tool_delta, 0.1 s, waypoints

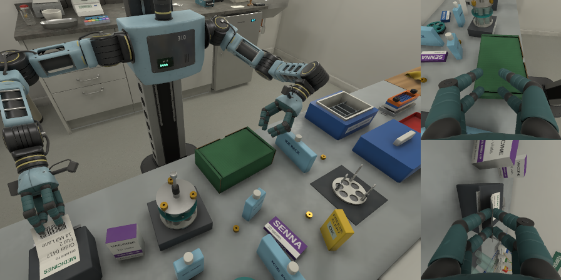R -355 500 243, 42 55 -72, 28 -84 -47, 0, tips 19 -4 130, 19 8 131, -19 8 130, -19 -4 130. L 204 465 564, -63 64 -44, -58 0 82, 24, tips 18 20 131, 19 -20 131, -19 -20 131, -19 20 131. Base. Camera 1430, 2 68 73, 100 -3 0

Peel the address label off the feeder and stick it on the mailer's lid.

R503530493502501501501t500506498i500488495m500488495r500511495 L499499500500500500501t500501500i500500500m500500500r500500500 B500500500
